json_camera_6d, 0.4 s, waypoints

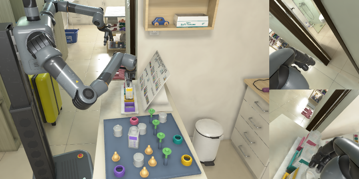R -38 -46 1323, -1 86 51, 7 -51 86, 31, tips 16 21 124, 25 68 125, 6 69 124, -14 43 57. L -215 -389 1665, 0 86 51, -35 48 -81, 96, tips 17 13 122, 29 -106 123, 6 -107 125, -18 -107 121. Camera 1627, 0 -86 -51
{"right": {"position": [-0.038, -0.046, 1.323], "rotation": [-0.998, -0.039, 0.053, 0.065, -0.509, 0.858], "gripper": 0.031, "thumb": [0.016, 0.021, 0.124], "index": [0.025, 0.068, 0.125], "middle": [0.006, 0.069, 0.124], "ring": [-0.014, 0.043, 0.057]}, "left": {"position": [-0.215, -0.389, 1.665], "rotation": [0.938, 0.173, -0.300, -0.346, 0.477, -0.808], "gripper": 0.096, "thumb": [0.017, 0.013, 0.122], "index": [0.029, -0.106, 0.123], "middle": [0.006, -0.107, 0.125], "ring": [-0.018, -0.107, 0.121]}}

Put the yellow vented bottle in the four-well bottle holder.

{"right": {"position": [-0.038, -0.033, 1.330], "rotation": [-0.998, -0.038, 0.053, 0.064, -0.509, 0.858], "gripper": 0.017, "thumb": [0.019, 0.045, 0.117], "index": [0.024, 0.055, 0.121], "middle": [0.006, 0.058, 0.121], "ring": [-0.014, 0.043, 0.057]}, "left": {"position": [-0.215, -0.389, 1.664], "rotation": [0.938, 0.173, -0.300, -0.346, 0.478, -0.808], "gripper": 0.096, "thumb": [0.017, 0.013, 0.122], "index": [0.029, -0.106, 0.123], "middle": [0.006, -0.107, 0.125], "ring": [-0.018, -0.107, 0.121]}}
